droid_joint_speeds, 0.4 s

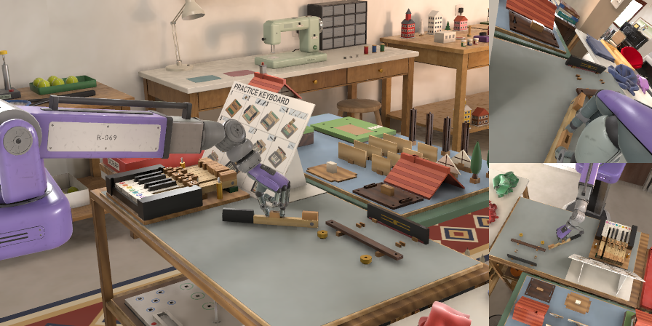R joints -10 78 73 -33 -57 64, 677 38 49, 0 1 -100, 76 -64 -1, 6, tips 15 27 122, 16 63 122, 7 33 80, -8 30 72, -17 30 63. Torso joints 687. Base. Camera -86 -1384 714, 41 86 -31, 90 -44 -4

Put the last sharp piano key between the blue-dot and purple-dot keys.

[0.00, 0.20, -0.019, 0.06, -0.17, -0.12, 1.00, 0.000, 0.000, 0.000, 0.000, 0.000, 0.000, 0.000, -0.003, -0.012, 0.001, -0.004, -0.013, 0.000, 0.001, -0.006, 0.000, 0.000, 0.000, 0.000]
